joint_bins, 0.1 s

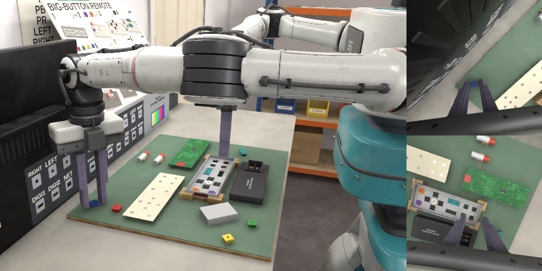R joints 97 27 -98 110 -86 83 -106, 397 -72 909, 1 0 -100, 14 -99 0, 44. L joints 93 20 -105 51 101 -81 -10, 615 200 877, 0 0 -100, -64 -77 0, 25. Torso joints 346. Base. Camera 257 773 1267, 21 -91 -36, -97 -24 3

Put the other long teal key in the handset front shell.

129 142 127 140 126 130 115 88 128 128 128 128 128 128 128 50 128 128 128 128
